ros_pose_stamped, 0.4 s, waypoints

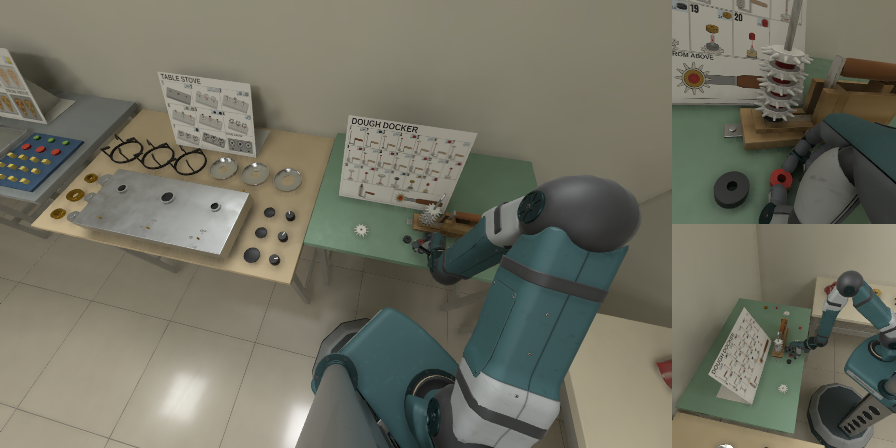R 428 271 -1, 0 47 -88, 100 0 0, 8, tips 18 30 106, 18 62 108, 6 44 66. Base. Head 50 62. Camera -18 222 763, 30 36 -88, 76 -65 0
pose: {position: {x: 0.4278, y: 0.2706, z: -0.0008}, orientation: {x: -0.685, y: -0.687, z: -0.169, w: 0.172}}
gripper: {position: 0.0078}
thumb: {thumb_x: 0.0182, thumb_y: 0.0302, thumb_z: 0.1063}
index: {index_x: 0.0180, index_y: 0.0625, index_z: 0.1078}
middle: {middle_x: 0.0063, middle_y: 0.0436, middle_z: 0.0657}
base: {forward: 0.0000, left: 0.0000, turn_left: 0.000}
head: {pan: 0.865, tilt: 1.084}

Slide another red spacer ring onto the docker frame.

pose: {position: {x: 0.4307, y: 0.2723, z: 0.0680}, orientation: {x: -0.685, y: -0.687, z: -0.169, w: 0.172}}
gripper: {position: 0.0057}
thumb: {thumb_x: 0.0172, thumb_y: 0.0312, thumb_z: 0.1054}
index: {index_x: 0.0181, index_y: 0.0595, index_z: 0.1069}
middle: {middle_x: 0.0063, middle_y: 0.0446, middle_z: 0.0640}
